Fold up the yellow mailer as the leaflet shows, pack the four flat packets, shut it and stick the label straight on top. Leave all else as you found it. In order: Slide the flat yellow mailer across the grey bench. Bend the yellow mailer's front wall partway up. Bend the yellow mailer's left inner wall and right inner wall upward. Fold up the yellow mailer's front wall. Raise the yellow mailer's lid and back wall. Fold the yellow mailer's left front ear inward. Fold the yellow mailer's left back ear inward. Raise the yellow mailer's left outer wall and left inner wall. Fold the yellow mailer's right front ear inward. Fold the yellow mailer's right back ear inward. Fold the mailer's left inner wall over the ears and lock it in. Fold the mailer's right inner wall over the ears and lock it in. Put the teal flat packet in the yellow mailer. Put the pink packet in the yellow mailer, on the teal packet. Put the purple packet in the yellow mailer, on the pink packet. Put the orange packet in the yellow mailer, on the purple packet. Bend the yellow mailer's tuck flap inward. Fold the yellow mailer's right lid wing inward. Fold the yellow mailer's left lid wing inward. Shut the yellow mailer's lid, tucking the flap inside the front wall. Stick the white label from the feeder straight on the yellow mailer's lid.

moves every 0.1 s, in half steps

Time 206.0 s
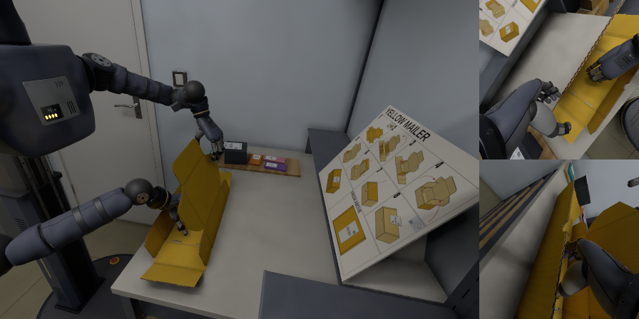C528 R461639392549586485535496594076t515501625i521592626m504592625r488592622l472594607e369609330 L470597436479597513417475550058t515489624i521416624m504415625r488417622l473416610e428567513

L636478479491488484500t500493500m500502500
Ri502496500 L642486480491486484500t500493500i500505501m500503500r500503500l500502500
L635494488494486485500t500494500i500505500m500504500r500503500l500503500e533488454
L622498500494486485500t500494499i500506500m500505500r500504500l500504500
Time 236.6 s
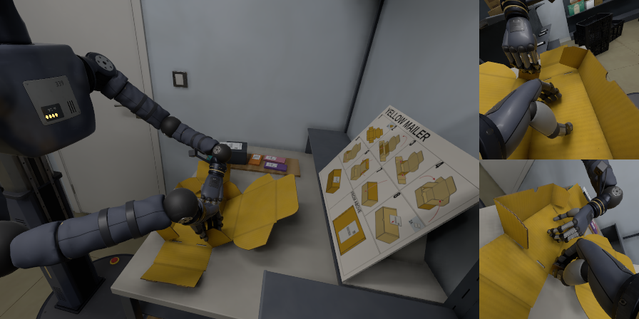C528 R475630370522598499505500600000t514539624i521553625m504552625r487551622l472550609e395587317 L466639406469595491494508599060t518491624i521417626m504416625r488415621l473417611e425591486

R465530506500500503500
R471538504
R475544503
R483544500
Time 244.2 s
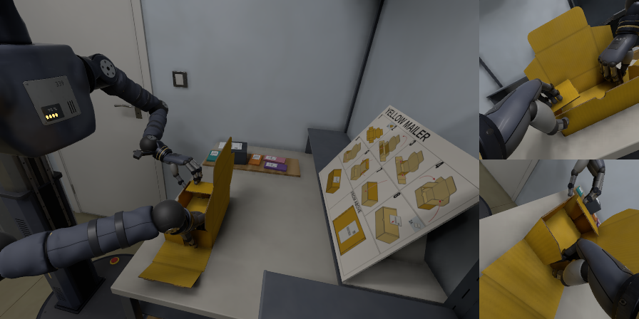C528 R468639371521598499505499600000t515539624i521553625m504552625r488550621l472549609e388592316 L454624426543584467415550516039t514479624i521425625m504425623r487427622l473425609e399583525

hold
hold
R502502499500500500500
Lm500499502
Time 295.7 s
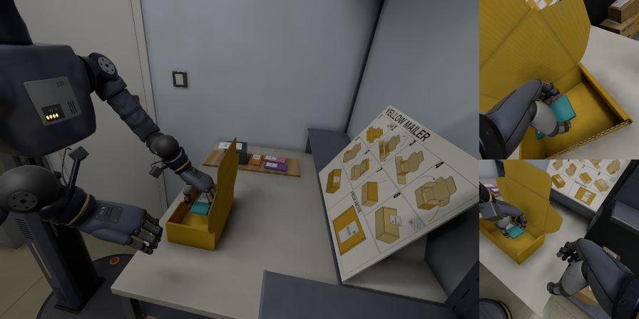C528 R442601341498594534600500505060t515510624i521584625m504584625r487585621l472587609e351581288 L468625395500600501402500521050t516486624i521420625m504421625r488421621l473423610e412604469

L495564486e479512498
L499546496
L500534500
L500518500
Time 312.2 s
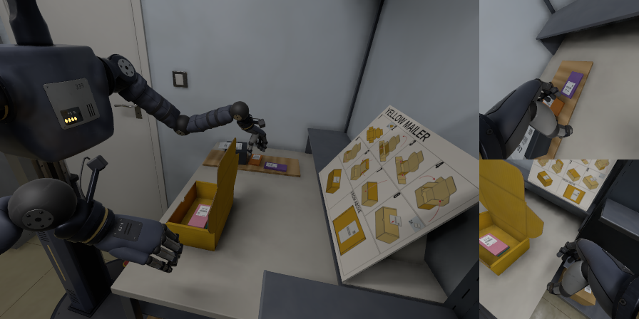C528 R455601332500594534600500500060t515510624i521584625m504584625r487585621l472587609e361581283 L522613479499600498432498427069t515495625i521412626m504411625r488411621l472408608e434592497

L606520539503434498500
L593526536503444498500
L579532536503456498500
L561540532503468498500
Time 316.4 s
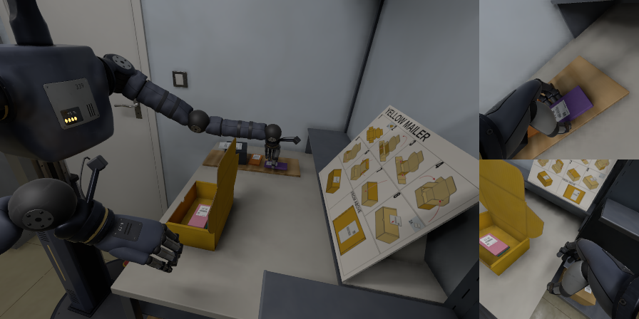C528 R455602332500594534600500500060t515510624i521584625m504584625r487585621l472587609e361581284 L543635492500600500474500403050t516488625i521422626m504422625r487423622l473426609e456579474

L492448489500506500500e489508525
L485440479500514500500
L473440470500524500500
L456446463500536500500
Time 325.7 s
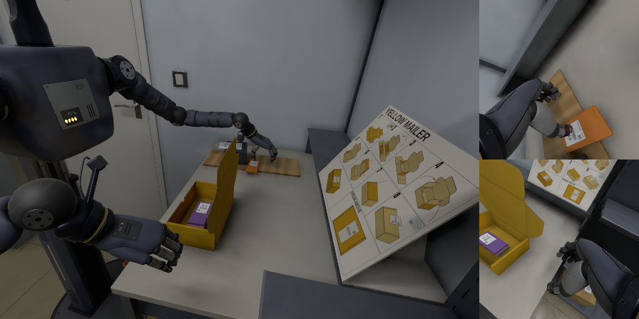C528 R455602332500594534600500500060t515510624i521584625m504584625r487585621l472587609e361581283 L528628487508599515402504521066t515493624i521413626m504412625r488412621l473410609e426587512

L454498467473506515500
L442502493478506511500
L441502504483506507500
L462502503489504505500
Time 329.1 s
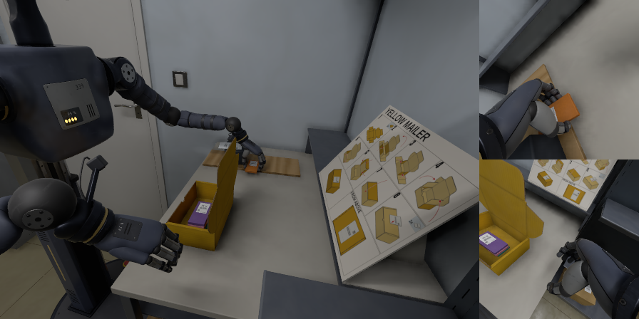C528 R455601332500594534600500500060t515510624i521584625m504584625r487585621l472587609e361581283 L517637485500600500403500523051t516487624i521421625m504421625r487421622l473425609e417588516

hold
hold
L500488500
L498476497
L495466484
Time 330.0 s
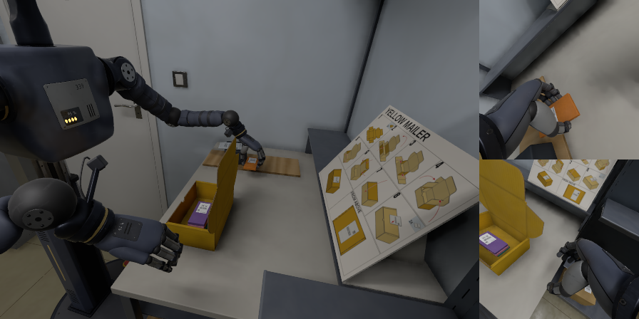C528 R455601332500594534600500500060t515510624i521584625m504584625r487585621l472587609e361581283 L514626473500600500403500523050t516487624i521422625m504422626r487421622l473426609e419589514

L446448443501498502500
L428450456
L416456460
L413470460
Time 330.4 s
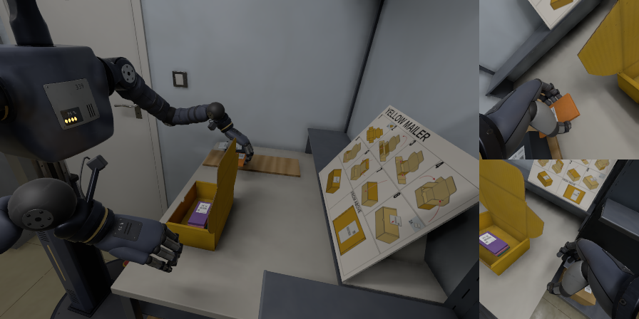C528 R455601332500594534600500500060t515510624i521584625m504584625r487585621l472587609e361581283 L497615461500600500402500522050t516487624i521422625m504422626r487421622l473426609e415589516

L416484457500500500500
L420492452
L425494446
L443496433500500503500
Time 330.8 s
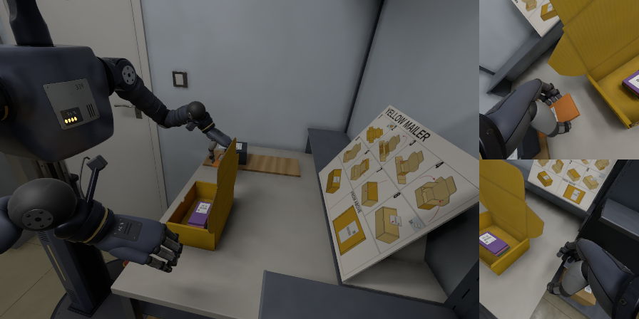C528 R455601332500594534600500500060t515510624i521584625m504584625r487585621l472587609e361581283 L482613451501600500402501521050t516487624i521422625m504422626r487422622l473426609e410592516

L460498412
L468502382
L469506356
L469506346
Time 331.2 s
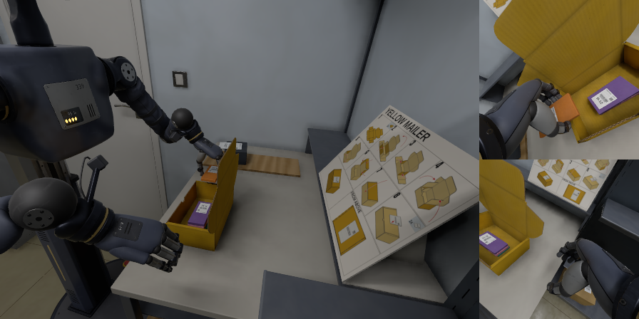C528 R455602332500594534600500500060t515510624i521584625m504584625r487585621l472587609e361581283 L473613423500600500402500521050t516487624i521422625m504422626r487422622l473426609e418603496

L471508353t499479496m501507498r501503499
L475514382
L480520415
L487532442
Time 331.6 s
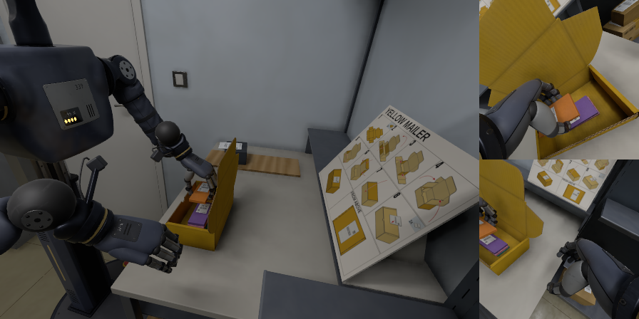C528 R455602332500594534600500500060t515510624i521584625m504584625r487585621l472587609e361581283 L468616400500600500402500521050t515487624i521422625m504422625r488422621l473426609e423608472

L492544459
L495548476
L497544490
L500538497
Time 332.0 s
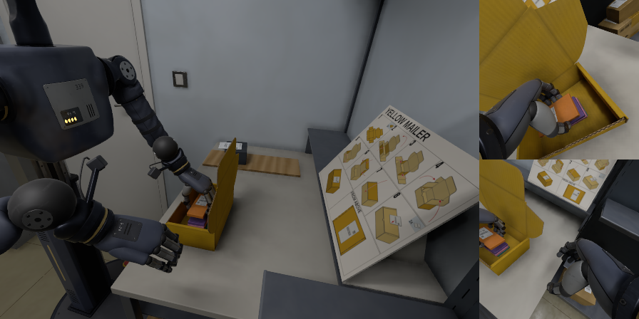C528 R455602332500594534600500500060t515510624i521584625m504584625r487585621l472587609e361581283 L467626394500600500402500521050t515487624i521422625m504422625r488422621l473426609e419610470

L500530500
L500518500t501478497r500502500
hold
hold
hold
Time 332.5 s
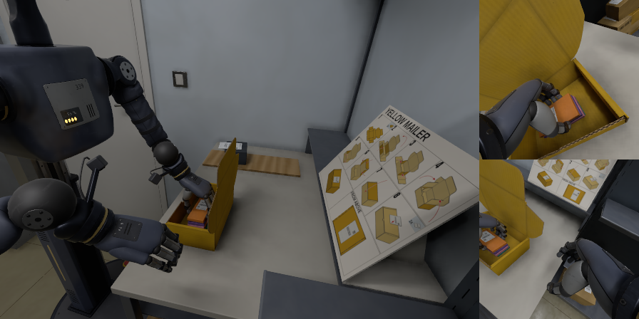C528 R455602332500594534600500500060t515510624i521584625m504584625r487585621l472587609e361581283 L467630394500600500402500521050t515487624i521422625m504422625r488421622l473426609e418611471

Lt500489499i500506499m500503499r500501500
Lt499500500i500501500m500501500r501500500
Lt500501500i500498500m500499500r500498500l500498500
Lt500502500i500497500m500497500r500497500l500497500
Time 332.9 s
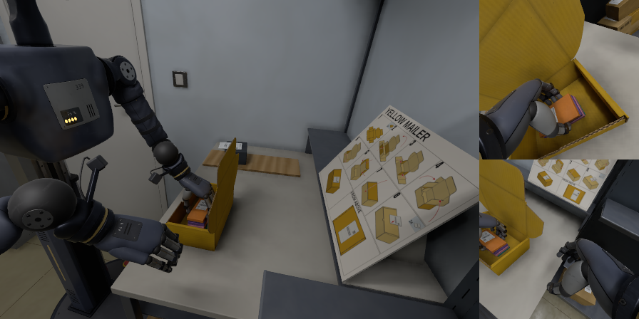C528 R455602332500594534600500500060t515510624i521584625m504584625r487585621l472587609e361581283 L467630394500600500402500521054t515490624i521421625m504421625r488420622l473425609e418611471

Lt500503500i500496500m500496500r500496500l500495500
Lt500507500i500492500m500492500r500492500l500489500
Lt500505500m500493500l500487500
Lr499495500
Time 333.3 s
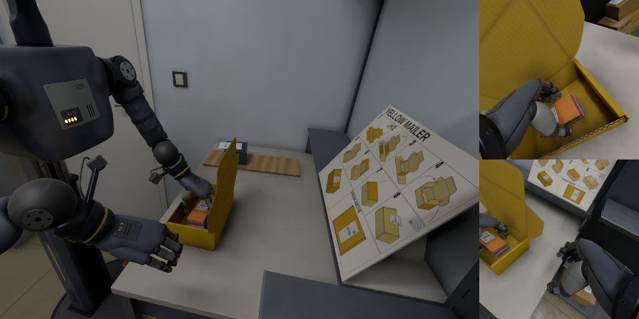C528 R455601332500594534600500500060t515510624i521584625m504584625r487585621l472587609e361581283 L467630394500600500402500521068t515495624i521413625m504413625r488412622l472411609e418611471

hold
Lt500499500
R504494505508502507500 L500490500
R510484510520508520500 L500472500e514494495
R515476514532514534500 L501464502500498497500r500501500e515492497
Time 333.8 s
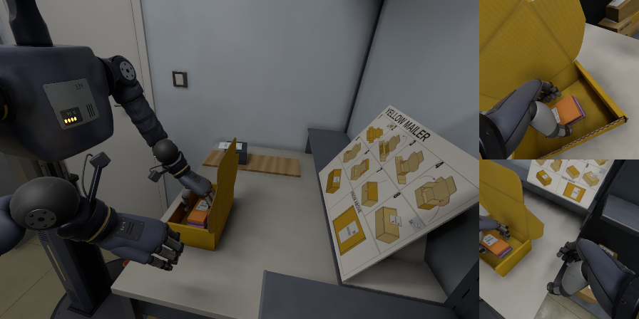C528 R456600333495591540600507497060t515510624i521584625m504584625r487585621l472587609e364582284 L467627394500600500402500521068t515495624i521412625m504412625r487411622l473410609e419610470

R516472518541518539500 L504474505500498493500e507496502
R514468519546524543500 L507482512495500476500t500497500i500502500m500501500r500504500l500504500e493500528
R512464523550532548500 L511484525490500455500t501486500i500507500m500504500e475500563
R509462528551538549500 L514484532486500441500t500495500i500506500m500505500r500505500l500505500e462496583
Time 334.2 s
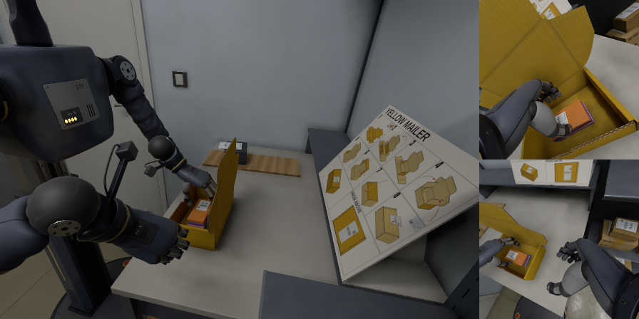C528 R458593338480572567593536489060t515510625i521584625m504584625r487585621l472587609e375583287 L469623396513599498403513520065t515493624i521413625m504412625r487414622l473413609e418610476

R505464534551542549500 L515488534486500433500t500497500i500504500m500505500r500504500l500503500e454492583
R503470538548546549500 L512498523486500441500t499500500i500503500m500505500r500504500l500503500e459492565
R501476539546548548500 L512512509491500457500t500495500m500501500
R500482544541546552500 L512524499493502470500t500499500m500503500r500502500l500502500
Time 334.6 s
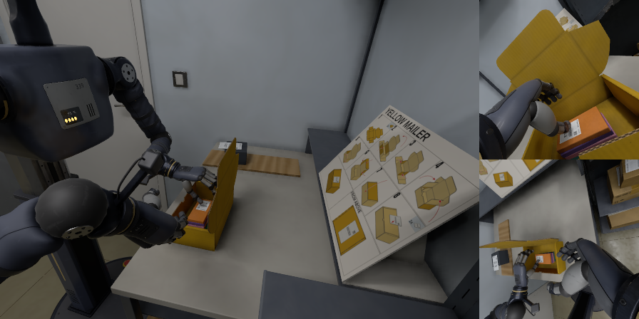C528 R459584348490530595563576483060t515510625i521584625m504584625r487585621l472587609e377587291 L474621401556582488420557517051t515486625i521420625m504419625r487419622l473417609e409608490

R500486550537544554500 L510530497496502481500t500495500i500504500
R497490564534544560500 L507526500497500490500i500503500
R495492578534546567500 L506514501t500501500i499500500m500499500r500499500l500499500
R497490587532546571500 L506506501t500511500i500493500m500495500r500495500l500496500
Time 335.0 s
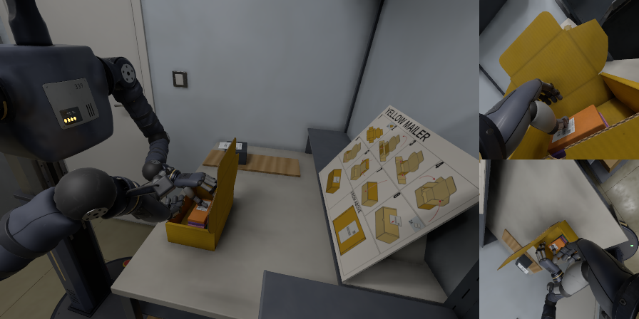C528 R460580362516504599518598493060t515510625i521584625m504584625r487585621l472587609e379592296 L476625401564576486426566516041t516477624i521423625m504421625r487420622l473418609e407609491

R499486590530542572500 L509502498t499514500i500492500m500495500l500497501
R503486582526536563500 L509502498t499515501m500496500r500496500l500496500
R508488568520528550500 Lt499515501
R524490547513518535500 L503506500502500499500t500516500
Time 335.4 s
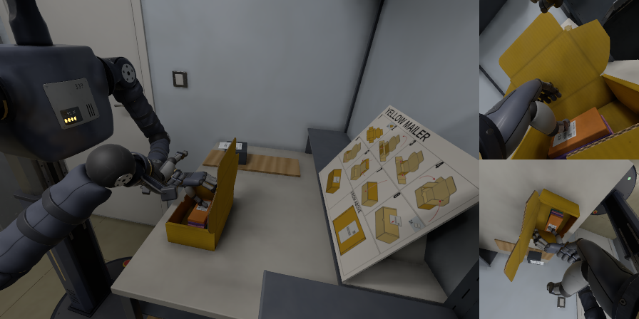C528 R461577379542499591473595513060t515510625i521584625m504584625r487585621l472587609e387595304 L477624400564575486426566515053t515483624i521415625m504415625r487415622l473413609e408609490

R550496520507508517500 Lt499516500
R580500501 Lt499517499
R605500490 Lt499518499
R598504488 Lt499519499
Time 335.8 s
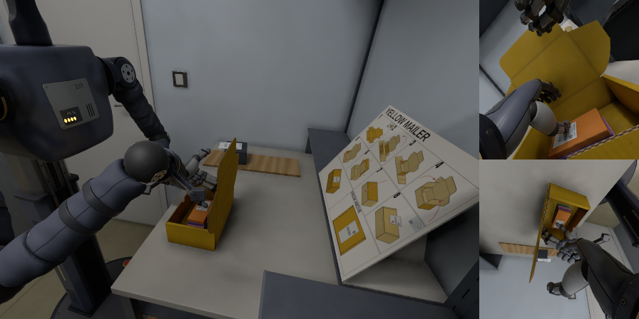C528 R474577381545500589467593517060t515510625i521584625m504584625r487585621l472587609e400592309 L477623400565575486427566516055t515486624i521415625m504415625r487415622l473413609e408609490

R563512491 Lt499519499
R531526495 L498512501t499519499
R512542496 Lt499520499
R503542498
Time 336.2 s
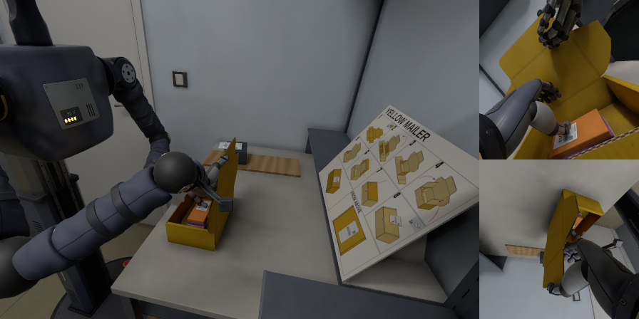C528 R486582380545499589467593517060t515509624i521584625m504584625r487585621l472587609e404591312 L477623400565575486427566516057t515487624i521415625m504415625r487415622l473413609e408609490

hold
hold
hold
R488504501490502483500i501500500 Lt500520498
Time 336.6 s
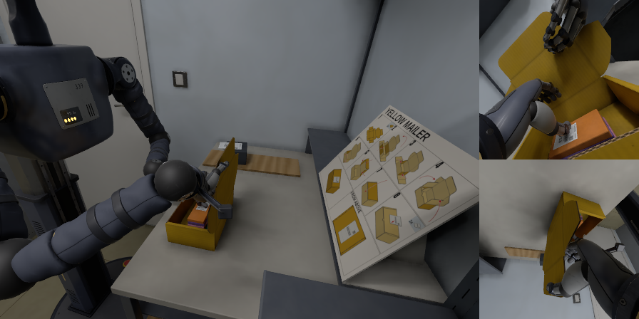C528 R486585380545500589467593517060t515509624i520584625m504584625r487585621l472587609e403592312 L477623400565575486427567516057t515488624i521415625m504415625r487415622l473413609e408609490

R477506502481502464500
R471508501477500455500
R474508499474500447500
R480512497470500442500 Lt500519498
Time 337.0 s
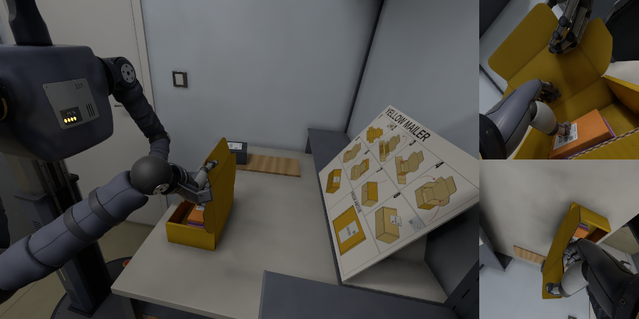C528 R480586380545500589497600502061t517508625i519584625m504584625r487585621l472587609e393596308 L477623401565575486427567515058t516488623i521415625m504415625r487415622l473413609e408609490

R486516495469502441500 Lt500517498
R492524493469502441500t496501499 Lt500515498
R495530494470502442500t495501499i504503500
R498538494477502455500i504506500
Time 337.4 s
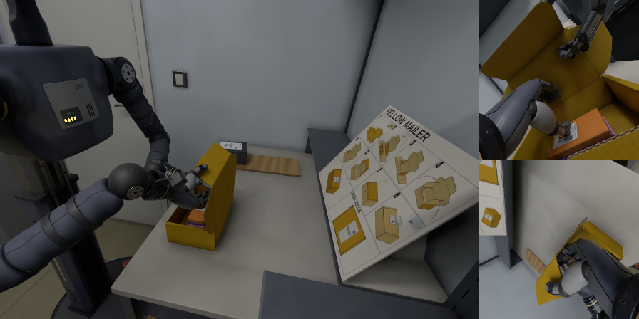C528 R477589380544500590534593483057t518509624i519579625m504584625r487585621l472587609e382599306 L477623401565575486427567515058t516488622i521415625m504415625r487415622l473413609e408609490

R501546494486502471500t495501500i504508500
R510554493t494501500i504510500
R517558493499502498500t493502500i504511500
R519552496501502504500t493504500i503512500
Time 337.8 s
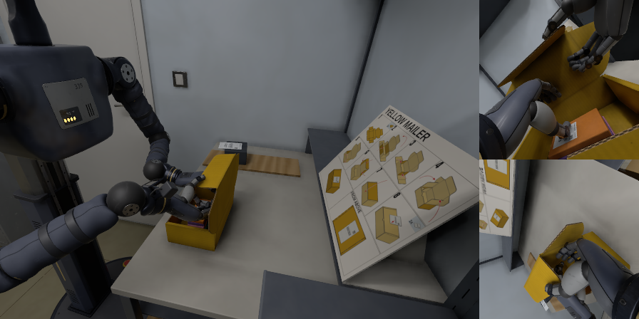C528 R478599379545500589549583475062t517506624i522581625m504584625r487585621l472587609e375602308 L477623401565575486427567516058t516488622i521415625m504415625r487415622l473413609e408609490

R515540497503502508500t493506500i502510500
R502524499508500514500i501508500
R487506499511500522500t500503500i499503500
R475494496512500523500t504499500i499500500
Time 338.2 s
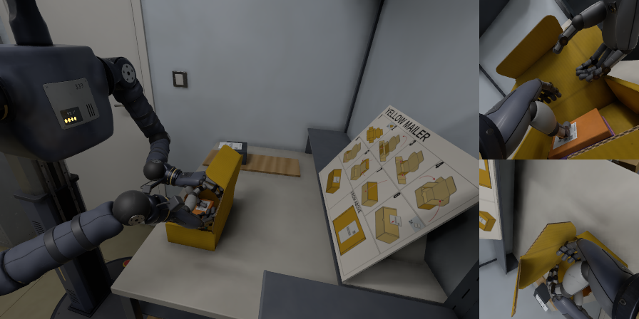C528 R478604379545500589543588478061t510511624i523589626m504584625r487585621l472587609e375602308 L477623400565575486427566516059t516489622i521415625m504415625r487415622l473413609e408609490

R468490491512500523500i498498500
R465486473508500514500t503499500i498496500
R466482450i499496500 Lt499514499
R463480426501498502500
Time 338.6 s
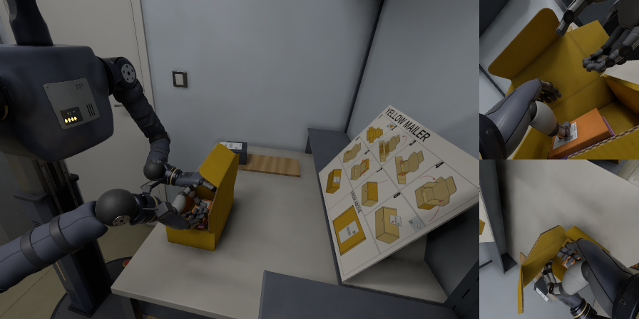C528 R471602374546500589531594484061t515510624i521586626m504584625r487585621l472587609e370599302 L477623401565575486427566516059t516489622i521415625m504415625r487415622l473413609e408609490

R462480411
R471486420499498498500
R484494437496496495500r500499500l500499500
R501500454489488485500t500505500i500498500m500499500
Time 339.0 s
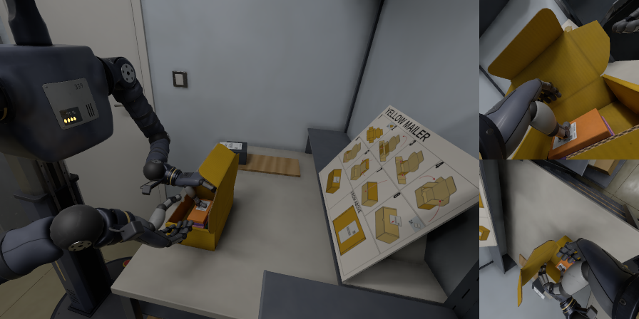C528 R464598357545500589531594484060t515510624i521584626m504584625r487585621l472587609e360591291 L477623400565575486427566516059t515489621i521415625m504415625r487415622l473413609e408609490

R517504463479480471500t500503500i500497500m500497500r500497500l500498500
R531508468467470455500t500506500m500498500l500498500
R536510471457462445500t501513499i500493500m500496500r500496500l500496500
R537510476449458438500t500502500i500499500m500499500
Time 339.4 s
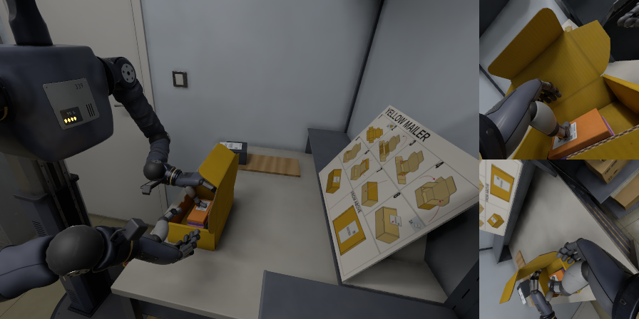C528 R468600349526511596563574474049t515517624i521580626m504581625r487582621l473583610e362589290 L477623400565575486427566516059t515489621i521415625m504415625r487415622l473413609e408609490

R535508480445460431500t500509499i500494499m500495500r500496500l500496500
R531506485445466431500t499497500i500498499m500497500l500499500
R525506489449474438500t500503500i500497500m500499500r500496500l500497500
R515506494458482449500t500507499i500495500m500498500
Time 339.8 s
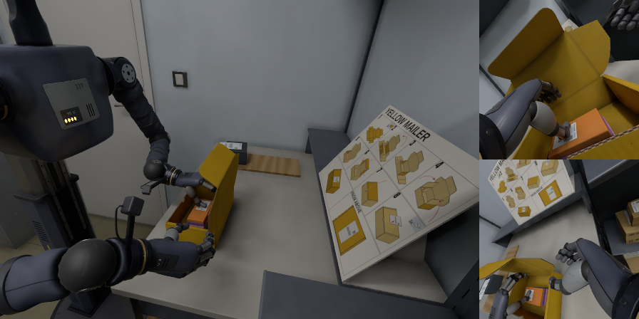C528 R475602345514540591594523475042t515520624i521576625m504578625r487577621l473580610e367590291 L477623400565575486427566516059t515489621i521415625m504415625r487415622l473413609e408609490

R509504496469488461500t500500501i500500501m500499500
R505502496483494477500t500495500i500501500m500498500
R502502499t500493501i500502500
hold
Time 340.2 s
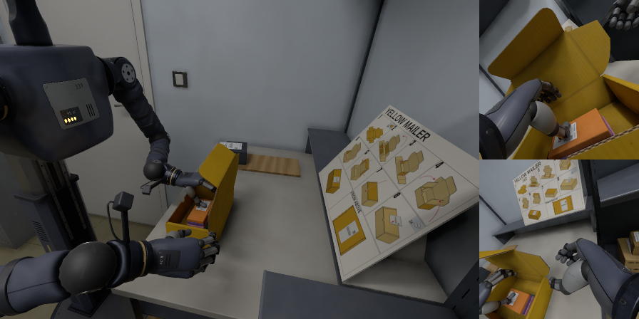C528 R476603344517550585598502479042t515519624i521575625m504576625r487576621l473578610e366591292 L477623400565575486427566516059t515489621i521415625m504415625r487415622l473413609e408609490

R501500502500500500500t500499500
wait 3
Lt500514499
R502500499
hold
Lt500514500
hold
hold
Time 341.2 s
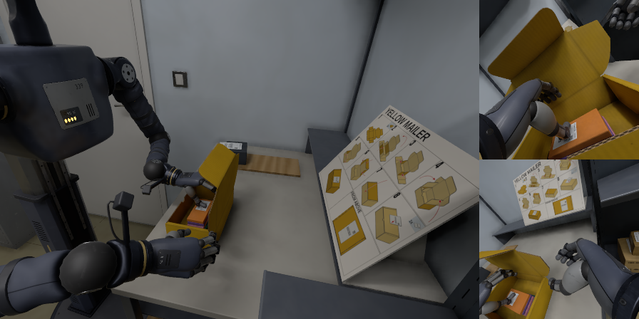C528 R476603344517550585598501479042t515518624i521575625m504576625r487576621l473578610e366591292 L477623400565575486427566516059t516489621i521415625m504415625r487415622l473413609e408609490

R535500497t500499500i500501500m500501500r500501500l500501500
R570500493501500502500t500498500i500502500m500502500r500502500l500502500
R580502498
R571502505500500503500
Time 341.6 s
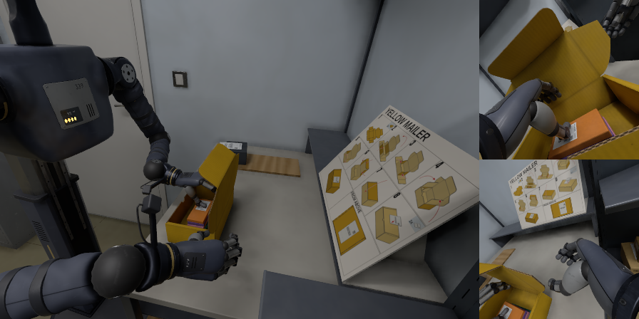C528 R487603343517550585598502480045t515517624i521577625m504577625r487577621l473580610e377592295 L477623400565575486427566516060t516490621i521415625m504415625r487415622l473413609e408609490

R546500533
R520498557
R501500559
R486500545
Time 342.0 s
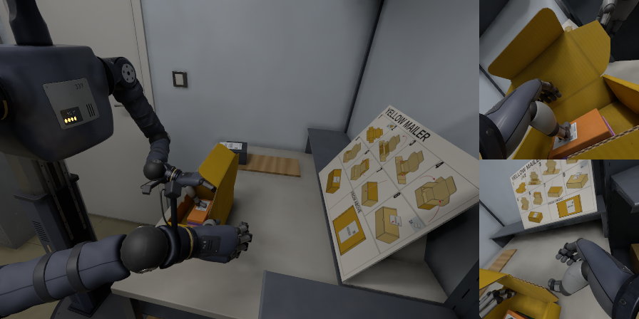C528 R493603354516550585598503480046t515517624i521577625m504578625r487577621l473580610e384594300 L477623401565575486427566516059t516490621i521415625m504415625r487415622l473413609e408609490

R460500530
R439500522t500499500r500501500
R441500524
R455500530t500497500i500501500m500501500l500501500e465504493
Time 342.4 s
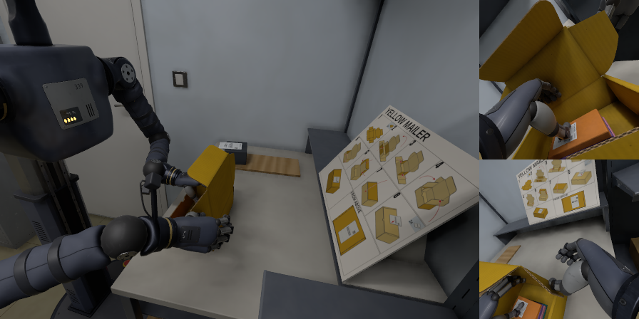C528 R481603359517550585598503479043t514519624i521577625m504578625r487578621l473580610e376595299 L477623400565575486427566516060t515491621i521415625m504417625r487415622l473413609e408609490

R476502538t501495500 Lt501513499m500498500
R492504543t501494501
R502502546t502493501 Lm499497500
R507502547i500499500m500499500r500499500l500499500 Lt503512500m499496500
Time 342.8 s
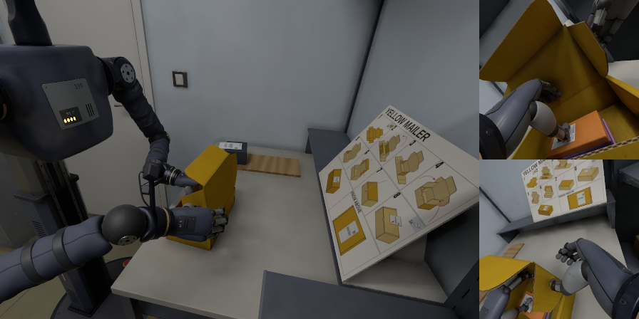C528 R479603366517550585598503479046t513518624i521578625m504578625r487578621l473581610e375597301 L477623400565575486427566516060t514491621i521415625m504417625r487415622l473413609e408609490

R510500545t504495501 Lt504512500
R512498541t503501501i500496500m500496500r500497500l500498500
R513500535t502507500i500498500m500499500l500497500 Lm501500500
R515500531t502510499i500498500r500496500l500495500 Lm501501500
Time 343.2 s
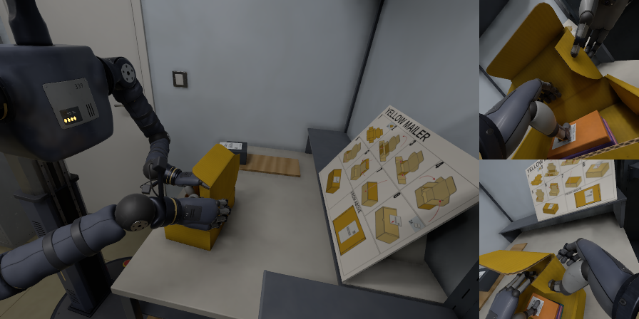C528 R481603375516550585598503480044t514517625i521575625m504576625r487575621l473578610e378600306 L477623401565575486427566516062t515491621i521415625m504413625r487415622l473413609e408608490

R517500523t502510499i500497500m500499500r500496500l500495500
R518502514m500498500r500496500l500496500 Lm500501500
R516502508t501506499i500497499m500497499r500496500l500497500
R512502503t501505499i500497499m500497499r500496500l500496500
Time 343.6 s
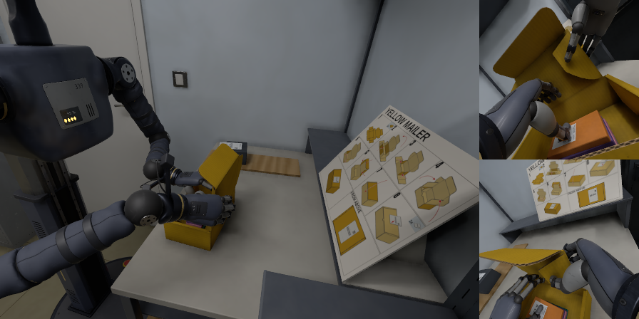C528 R484603378516550585598503480034t515524624i521571625m504574625r487570621l473573610e382601309 L477623401565575486427566516062t515491621i521415625m504414625r487415622l473413609e408608490

R510502503t501506499i500497500m500497500
R508502501t501506499i500497500
R507500502t501507499i500497500m500498500r500499500l500499500
R507500502t501508499i500496500m500497500r500498500l500498500
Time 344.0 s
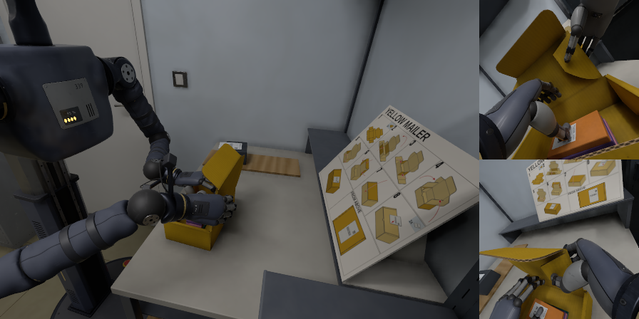C528 R485602378516550585598503480025t515529623i521568625m504571625r487568621l473570610e383601309 L477623401565575486427566516062t515491621i521415625m504414625r487415622l473413609e408608490

Rt501508498i500496499m500496499r500498500l500498500
Rt502508498i500495499m500496499r500497500l500497500
Rm500497500r500497500l500497500
R504502499t502508498i500496499m500497500
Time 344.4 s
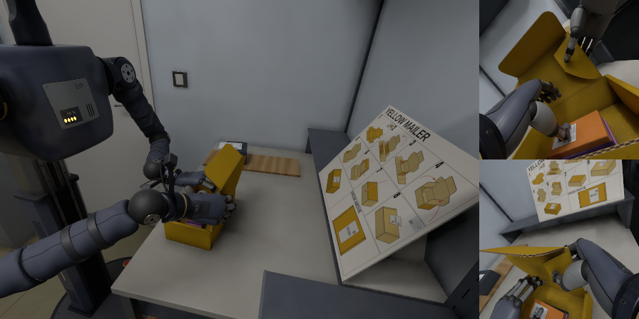C528 R485603378516550585598503479016t515534622i521564624m504567624r487565621l473567610e383601310 L477623401565575486427566516062t515491621i521415625m504414625r487415622l473413609e408608490

Rt501508498i499496499
Rt501510497i499494499m500497499r500498500l500498500
Rt501509497i500494499m500497499
Rt501509498i500494499m500496500r500497500l500497500
